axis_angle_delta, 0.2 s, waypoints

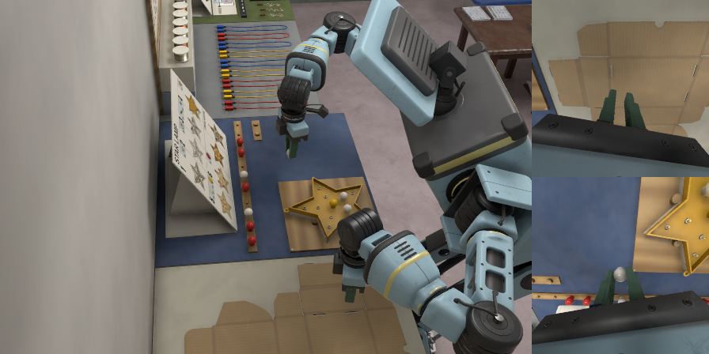R 476 -180 96, 1 0 -100, -35 94 -1, 21. L 361 338 112, -1 0 -100, 13 99 0, 16. Base. Camera 569 1186 1222, -1 -74 -67, -100 0 1

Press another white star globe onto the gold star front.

right position: -3.5 4.3 0.0; rotation: 0.68 0.70 0.21 0.3; gripper: 1.0
left position: 0.0 0.0 0.0
base: 0.0 0.0 0.0
